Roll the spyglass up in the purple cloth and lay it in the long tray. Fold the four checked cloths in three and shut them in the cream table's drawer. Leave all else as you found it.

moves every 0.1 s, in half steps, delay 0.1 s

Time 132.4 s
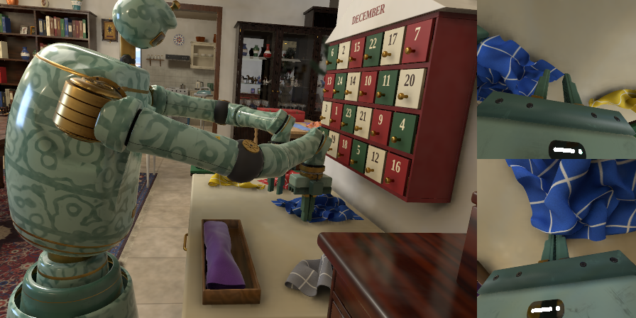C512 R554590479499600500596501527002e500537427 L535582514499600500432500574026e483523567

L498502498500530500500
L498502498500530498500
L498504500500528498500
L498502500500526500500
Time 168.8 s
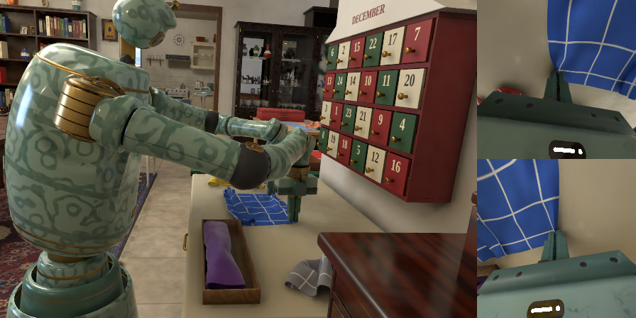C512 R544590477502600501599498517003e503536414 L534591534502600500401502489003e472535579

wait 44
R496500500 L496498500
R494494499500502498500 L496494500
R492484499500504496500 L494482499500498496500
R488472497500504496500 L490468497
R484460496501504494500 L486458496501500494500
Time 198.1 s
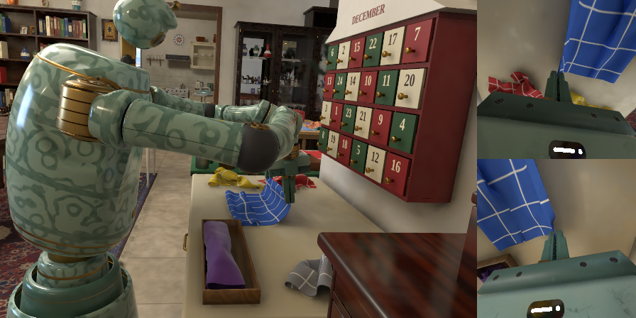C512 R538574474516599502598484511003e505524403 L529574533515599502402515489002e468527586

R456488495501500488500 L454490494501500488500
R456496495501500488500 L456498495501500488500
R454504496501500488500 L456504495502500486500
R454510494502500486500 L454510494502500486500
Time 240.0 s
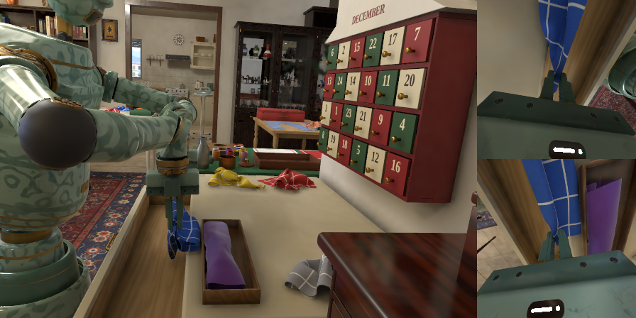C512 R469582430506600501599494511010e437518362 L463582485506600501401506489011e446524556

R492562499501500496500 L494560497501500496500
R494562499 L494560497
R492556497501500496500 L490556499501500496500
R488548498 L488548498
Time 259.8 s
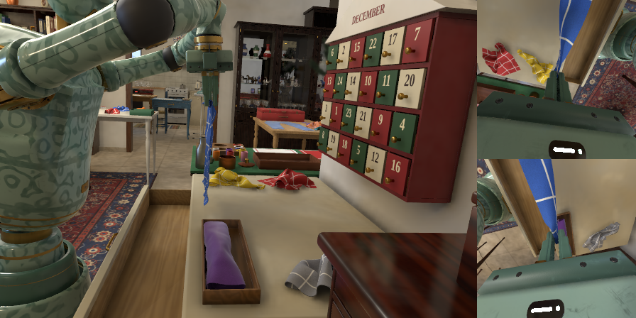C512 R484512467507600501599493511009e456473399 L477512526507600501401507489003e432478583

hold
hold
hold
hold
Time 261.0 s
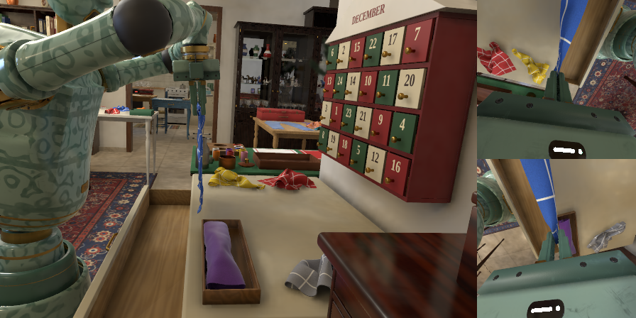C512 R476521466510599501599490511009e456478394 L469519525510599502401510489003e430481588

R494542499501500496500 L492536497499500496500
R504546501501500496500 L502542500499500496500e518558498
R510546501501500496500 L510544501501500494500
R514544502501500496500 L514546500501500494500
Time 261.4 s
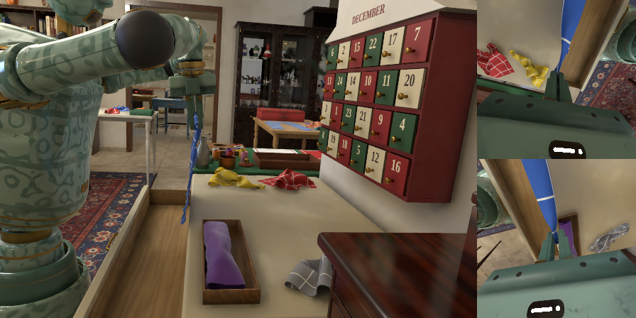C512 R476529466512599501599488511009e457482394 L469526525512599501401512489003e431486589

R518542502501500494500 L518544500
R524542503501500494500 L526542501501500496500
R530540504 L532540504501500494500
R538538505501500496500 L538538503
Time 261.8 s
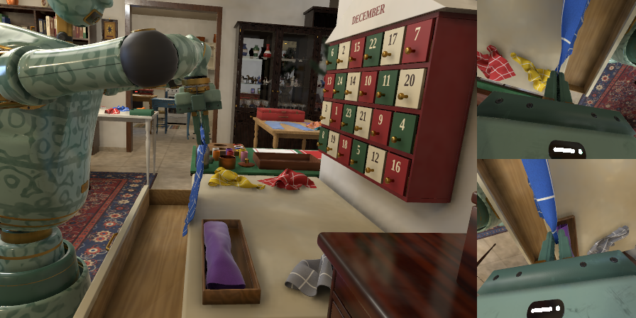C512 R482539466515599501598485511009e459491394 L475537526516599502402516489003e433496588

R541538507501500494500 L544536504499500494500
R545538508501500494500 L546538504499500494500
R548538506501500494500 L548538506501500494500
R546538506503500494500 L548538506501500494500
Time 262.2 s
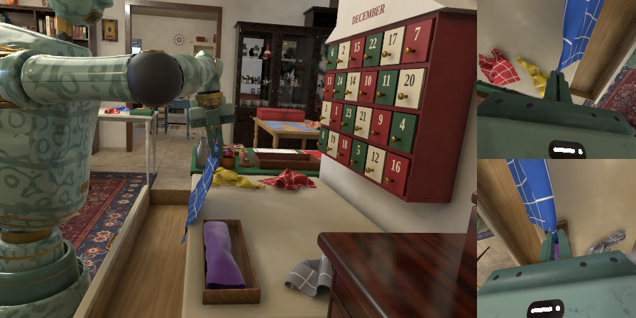C512 R491546467518598501598482511009e460497396 L484544527518598502402518489003e435502587

R544538506503500494500e507560525 L546536504501500494500
R544538506 L544536504
R544538504501500496500 L544536504501500496500
R542538505501500496500 L542536503499500494500
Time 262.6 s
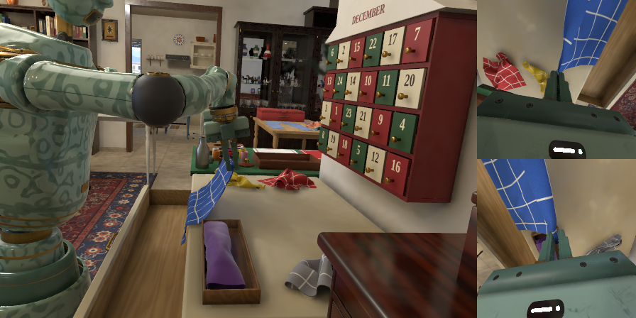C512 R502555468520598502597480511009e462507400 L496553528520598503403520489003e437510582

R540538505501500496500 L542536503
R542536505501500496500 L544536506
R542536505501500496500 L542536503501500496500
R540536505501500496500 L540534503
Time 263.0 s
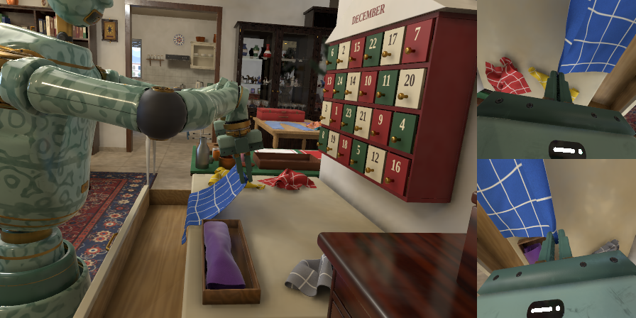C512 R512563469522598502597478511009e462513404 L505561529522597503403522489003e439517578

R538532505 L538532503501500494500
R534530504502500496500 L536530505
R532530504 L534530504
R530528504 L532526502
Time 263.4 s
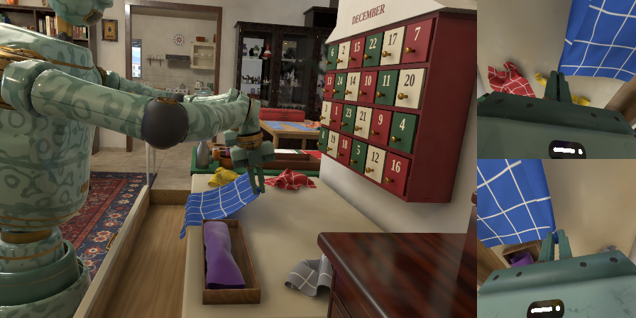C512 R520570470523597502597477511010e462518409 L514568530524597503403524490003e441521573

R526524503 L528524502
R516516502 L518516500
R508508501 L508508501
R502502500 L500502500
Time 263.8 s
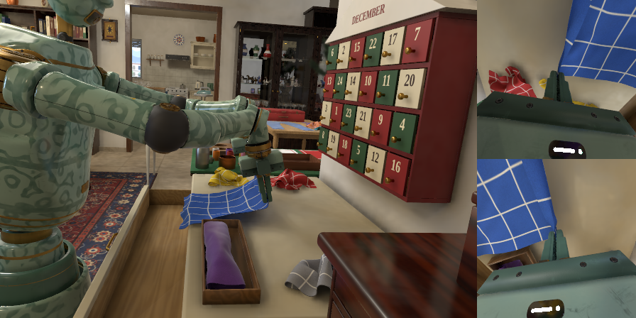C512 R525575471524597502597476511003e462520413 L519572530524597503404524490003e442522569

hold
hold
L496498499
hold
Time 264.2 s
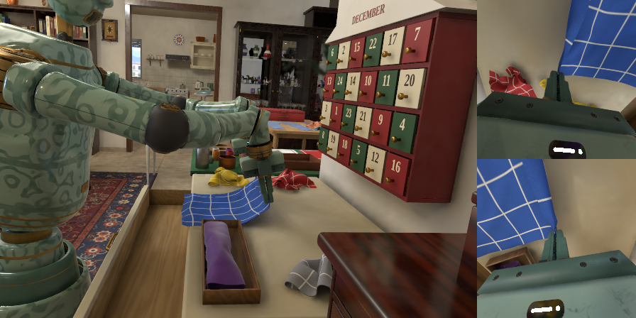C512 R526575471524597503596476511003e462520413 L519572530524597503404525490003e442523569

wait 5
R490498499 L490498499
R484498496500500498500 L482498496498500498500
R476498495501500496500 L472500494499500496500
R473500492501500494500 L467500494501500494500
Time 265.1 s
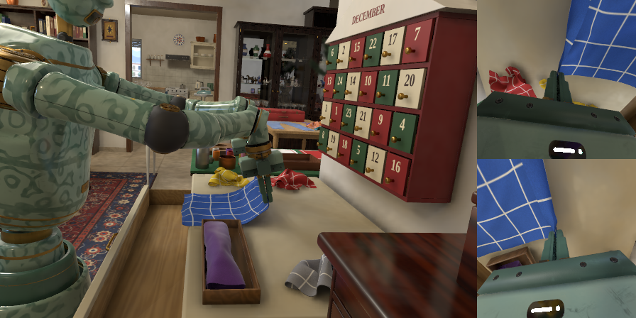C512 R524575471525597503596475511003e462520411 L518572530525597503404526490003e441523571

R469500492501500494500 L463500493501500494500
R467500492501500494500 L461500491501500494500
R467500492501500494500 L461500491501500494500
R467500492501500492500 L461500493501500494500
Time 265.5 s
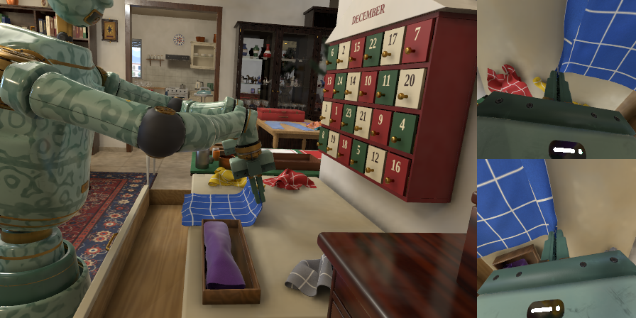C512 R519575469529596503595471511003e461521404 L510572529530595503405530490003e437525577

R469504494501500490500 L463504493501500492500
R469508494502500488500 L465510493502500488500
R469512494502500488500 L465514491502500488500
R469516494502500488500 L467518494502500488500
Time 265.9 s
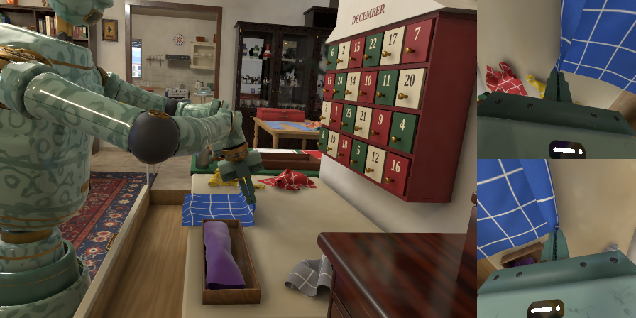C512 R513575468535593504593464510003e459523400 L504573528536593504407536490003e435527580

R470518496502500486500 L467522494502500486500
R470518494500500486500 L469524494502500486500
R470520494500500488500 L469524494502500486500
R472520494502500488500 L470524494502500488500
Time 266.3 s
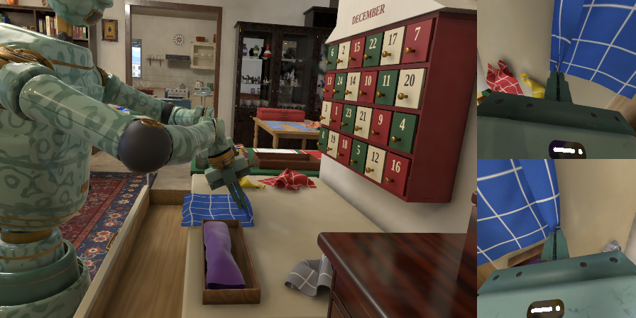C512 R507579467545589504588454510003e456527395 L497578526546589505412546490003e429532584

R474520497502500486500 L470524494502500488500
R474520497502500486500 L472524494502500486500
R476520497502500488500 L474526497502500486500
R478520497502500488500 L476526497502500488500
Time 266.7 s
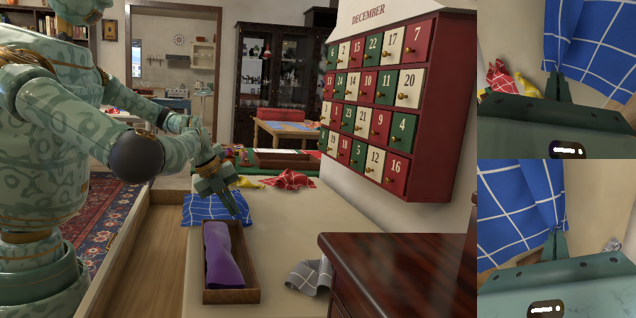C512 R502584466554584506584446509003e453532392 L492583525554584506417554491003e425537586

R482516498501500490500 L480520495501500492500
R486512498 L486512496501500494500
R492506499500500498500 L492506499
hold
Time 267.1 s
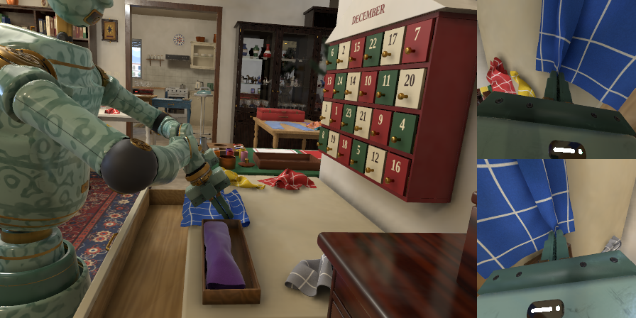C512 R500586466558581506581442509003e452534391 L490586525558581506420559491003e423540586

hold
hold
R486500498 L492502499
R476500497 L486502498
R478502497
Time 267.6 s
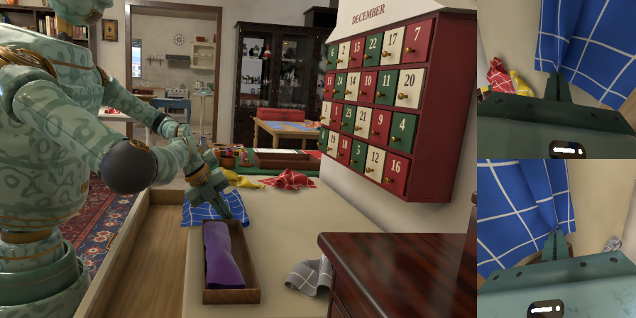C512 R499587466558581506581441509003e451535391 L489587525559581506420559491003e422540587

hold
L496502499
hold
hold
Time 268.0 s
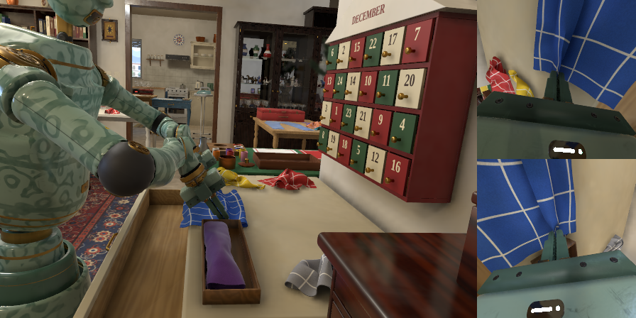C512 R497587465558581506581442509003e451535390 L488587525559581506420559491003e422540587

hold
R496500499500500500511 L496500499500500500511
hold
hold
hold
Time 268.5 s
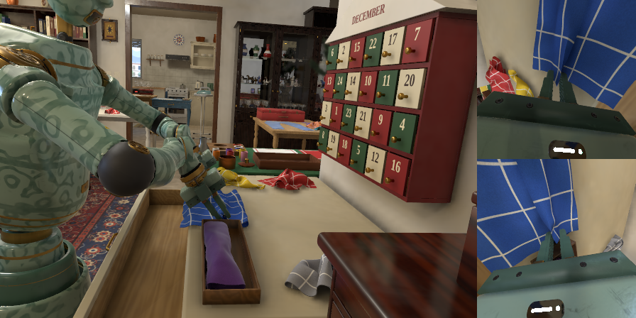C512 R497587465558581506581442509014e451535390 L488587525559581506420559491014e422540587

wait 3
R492500501 L494502497500500502500
R486502500498500502500 L488502496499500504500
R478502499497500506500 L482500498499500506500
R472500496499500510500 L478500497499500510500
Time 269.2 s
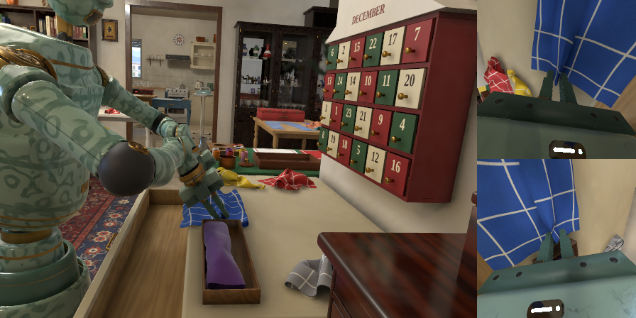C512 R495587465557582506582443509014e451535390 L486587525557582506418557491014e422540587

R472498496498500512500 L476500497500500512500
R472500498498500512500 L474500495500500512500
R474500499498500514500 L476498495498500512500
R474496499498500516500 L478496497498500514500
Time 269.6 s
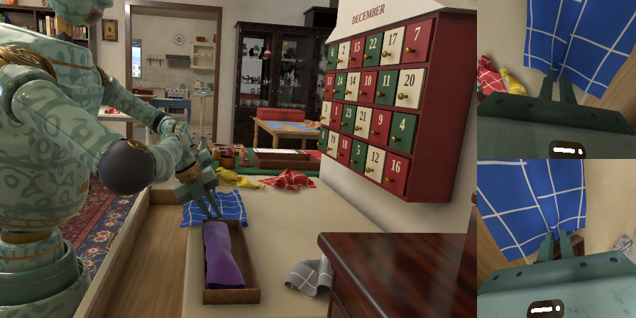C512 R490587465549587505586451510014e451534390 L482587524549587505414550491014e423539587

R476486499497500520500 L478488497497500522500
R478476499497500526500 L478478495496500528500
R486470500496500528500 L486470496498500528500
R498470502496500528500 L499468496499500526500
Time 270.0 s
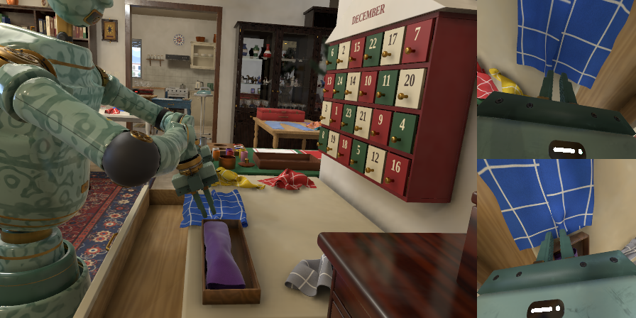C512 R486583465534594504593466510014e454529391 L479583524534594504407534490014e426534587

R519470507497500526500 L521468497497500524500
R537474509497500522500 L541472497497500522500
R549480510497500520500 L552480501497500522500
R551490509495500520500 L554488501497500520500
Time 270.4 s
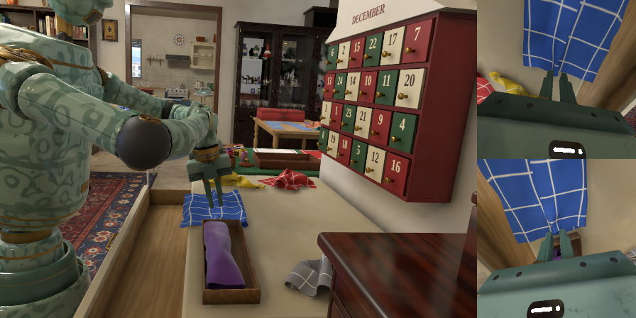C512 R493577466517598502598483511014e458523396 L486577523517598502402517489014e433527582

R550496506496500518500 L552496503498500516500
R548504506498500516500 L548502502498500514500
R546510504498502512500 L546508502498500514500
R542514503498502512500 L542514501498500512500
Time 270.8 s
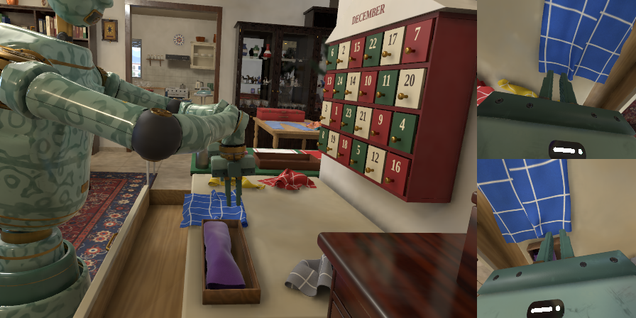C512 R504578468505600500599495511014e461522405 L498578524505600500401505489014e439525574

R530514504499500508500 L532514502499500508500
R516510502499500504500 L518510502499500504500
R504506501500500500500 L506504501
R498500500
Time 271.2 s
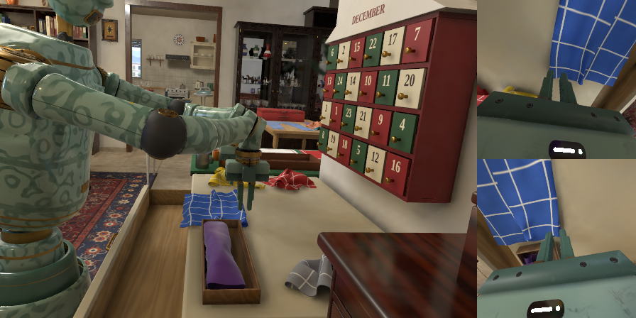C512 R510580468500600500599500511014e461522411 L503580524500600500401500489014e441526568

L496500499
hold
R496500499500500500524 L496500499500500500524
R494504499 L496506499
R492512499 L496512499
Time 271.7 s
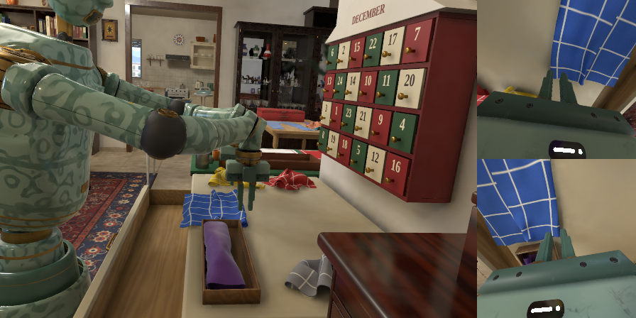C512 R510580468500600500599500511038e461522411 L503580524500600500401500489037e441526568

R490520497 L496522499
R488526496 L496530499
R488528498 L496532499
R490524499 L496526499
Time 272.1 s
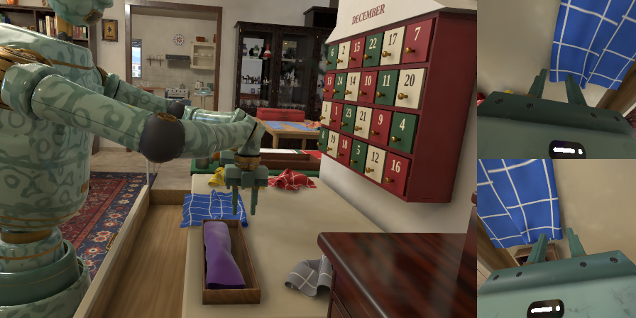C512 R509585468500600500599500511038e460525410 L503586524500600500401500489038e441529567

R492520499 L496520499
R494516497 L496516499
R496512499 L496512499
R496508499 L494508499
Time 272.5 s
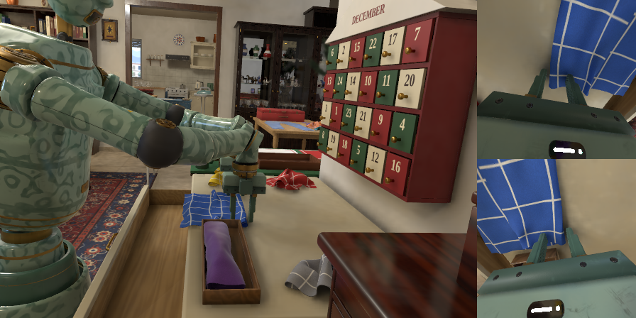C512 R508589468500600500599500511038e460527411 L503590524500600500401500489038e440531566

hold
R494502499
hold
R496502499
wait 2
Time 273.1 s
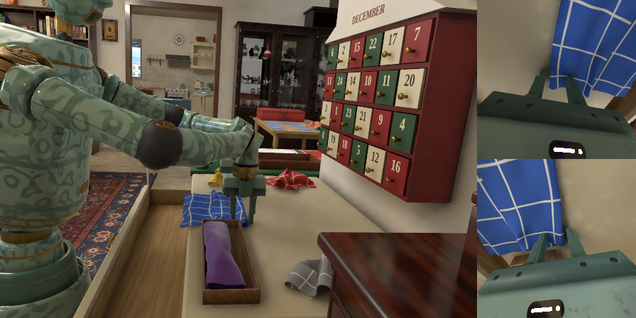C512 R508590468500600499599500511038e460528411 L503591524500600500401500489037e440531566

R496502499500500500482 L494502499500500500483
hold
hold
hold
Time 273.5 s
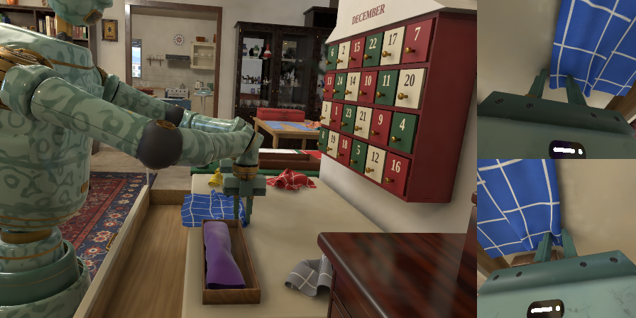C512 R508590468499600499599501511021e460528411 L503591524500600500401500490037e440531566

hold
hold
L496502501500498498497
hold
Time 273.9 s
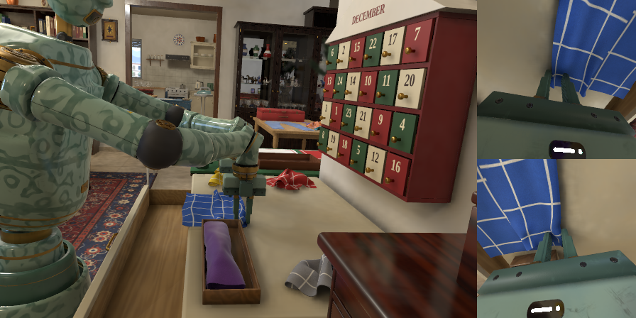C512 R508590468499600499599501511021e460528411 L503591524500600500401500489019e440531566

L496502501500500500500
hold
hold
hold
R496502498500500498490 L496502499500500500491
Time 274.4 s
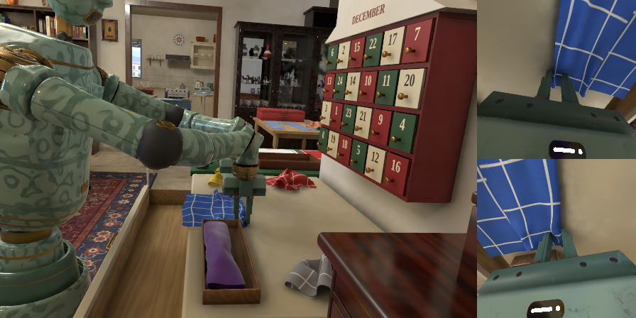C512 R508590468499600499599501511021e460528411 L503591524500600500401500489019e440531566

R496502498500500498490 L496502499500500500491
R496502498500500500494 L496502501500500498491
R494502497500500500494 L494502501500500498494
R494502499500500500494
